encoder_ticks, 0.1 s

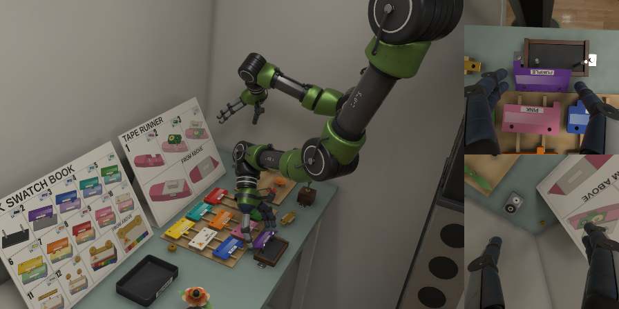R joints -2 15 89 -35 -103 -53, 617 -268 1032, 43 -4 -90, 53 82 22, 126, tips 0 -75 146, 12 74 147, -12 74 147. L joints -31 13 58 -24 -109 -72, 356 65 851, -45 -1 -89, 5 100 -3, 107, tips 0 63 145, 12 -61 146, -12 -61 146. Torso joints 816. Base. Camera -7 1119 1675, 37 -81 -46, -88 -46 9
2021,2218,3056,1650,878,1448,126,0,-75,146,12,74,147,-12,74,147,1693,2198,2704,1775,807,1229,107,0,63,145,12,-61,146,-12,-61,146,816,0,0,2048

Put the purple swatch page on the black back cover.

2021,2218,3057,1650,878,1448,126,0,-75,146,12,74,147,-12,74,147,1690,2199,2689,1778,819,1238,107,0,63,145,12,-61,146,-12,-61,146,816,0,0,2048
